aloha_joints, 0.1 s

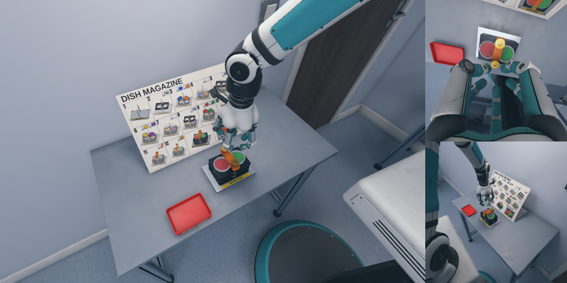R joints -41 28 112 0 40 167, 433 323 210, 0 0 -100, -59 -81 0, 40, tips 0 -28 147, 26 -9 146, 17 22 146, -16 23 147, -26 -8 146. Torso joints 805. Base. Camera 105 537 687, 57 -24 -78, -39 -92 0
[-0.712, 0.486, 1.954, 0.001, 0.700, 2.908, 0.25, 0.000, -0.028, 0.147, 0.026, -0.009, 0.146, 0.017, 0.022, 0.146, -0.016, 0.023, 0.147, -0.026, -0.008, 0.146, 0.805, 0.000, 0.000, 0.000]

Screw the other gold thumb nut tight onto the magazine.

done
